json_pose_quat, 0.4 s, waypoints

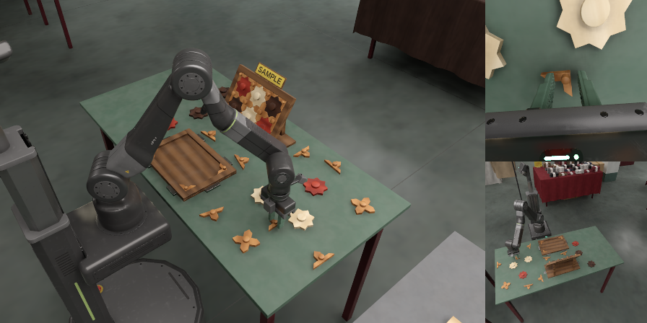R 437 -338 23, 0 0 -100, 0 -100 0, 32. Base. Camera -176 -945 1061, 46 58 -67, 79 -62 0
{"arm": {"position": [0.437, -0.338, 0.023], "rotation": [0.002, -1.000, 0.000, 0.000], "gripper": 0.032}, "base": [0.000, 0.000, 0.000]}

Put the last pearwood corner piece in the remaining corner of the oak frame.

{"arm": {"rotation": [-0.001, -1.000, 0.002, 0.000], "gripper": 0.000}}
